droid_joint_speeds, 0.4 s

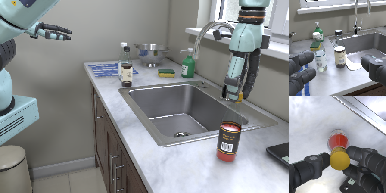R joints 68 25 -11 64 -24 85 -77, 210 -862 1110, 1 -1 -100, 91 -41 1, 19, tips 0 -21 175, 15 22 177, -15 19 176. L joints 16 43 32 116 -77 -35 118, 607 -103 1149, 30 -93 -22, -95 -31 0, 73, tips 0 49 177, 15 -47 178, -15 -48 178. Torso joints 589. Camera -421 -767 1335, 90 22 -39, 25 -97 3

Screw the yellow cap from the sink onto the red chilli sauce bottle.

[-0.20, 0.01, -0.31, 0.03, 0.18, -0.03, 1.57, 0.97, 0.000, 0.000, 0.000, 0.000, 0.000, 0.000, 0.000, 0.000, 0.000, 0.00, 0.00, 0.00, 0.00, 0.00, 0.00, 0.00, 0.51, 0.000, 0.000, 0.000, 0.000, 0.000, 0.000, 0.000, 0.000, 0.000, 0.000]
